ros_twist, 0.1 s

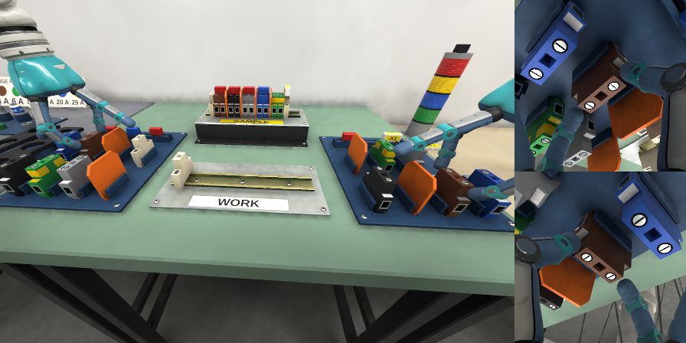R 397 -232 54, -1 24 -97, -100 -6 0, 46, tips 0 -30 123, 96 0 108, 0 30 123, -96 0 108. L 447 371 53, 1 -15 -99, 100 6 0, 47, tips 0 30 123, 95 0 110, 0 -30 123, -96 0 109. Base. Head 7 36. Camera 163 11 205, 80 10 -59, 13 -99 0

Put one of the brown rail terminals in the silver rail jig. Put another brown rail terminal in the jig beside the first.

right_twist: {linear: {x: -0.001, y: -0.002, z: -0.011}, angular: {x: 0.00, y: 0.00, z: 0.00}}
right_gripper: {position: 0.038}
right_thumb: {thumb_x: 0.000, thumb_y: 0.021, thumb_z: 0.000}
right_index: {index_x: 0.000, index_y: 0.000, index_z: 0.000}
right_middle: {middle_x: 0.000, middle_y: -0.018, middle_z: 0.000}
right_ring: {ring_x: 0.000, ring_y: 0.000, ring_z: 0.000}
left_twist: {linear: {x: 0.001, y: 0.000, z: -0.005}, angular: {x: 0.00, y: 0.00, z: 0.00}}
left_gripper: {position: 0.028}
left_thumb: {thumb_x: 0.000, thumb_y: 0.013, thumb_z: 0.000}
left_index: {index_x: 0.000, index_y: 0.000, index_z: 0.000}
left_middle: {middle_x: 0.000, middle_y: -0.016, middle_z: 0.000}
left_ring: {ring_x: 0.000, ring_y: 0.000, ring_z: 0.000}
cmd_vel: {linear: {x: 0.000, y: 0.000}, angular: {z: 0.00}}
head: {pan: 0.00, tilt: 0.00}
